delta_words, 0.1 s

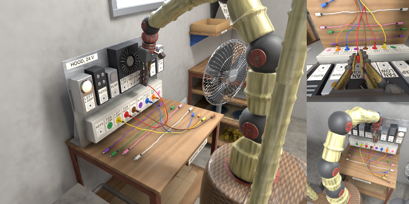R -62 446 1076, -16 98 11, -58 0 -81, 11. Camera 679, -2 47 88, 100 4 0

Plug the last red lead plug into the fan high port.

R left 5 down 1 away 5 tipaway 0 close 11
